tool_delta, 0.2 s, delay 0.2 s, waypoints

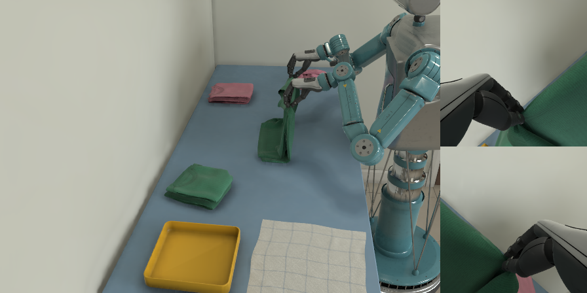R 272 722 1758, -45 89 8, -88 -45 15, 0, tips 15 36 125, 22 51 126, 4 49 127. L 226 723 1488, -45 89 8, 88 45 -15, 0, tips 15 -38 125, 22 -51 126, 5 -50 126. Base. Camera 966, -2 52 86, 100 4 0

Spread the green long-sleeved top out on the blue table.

R503468515503500500500t504537481i497477488m501486492 L497531515497500500500t505462481i497525487m500512493 B500500500
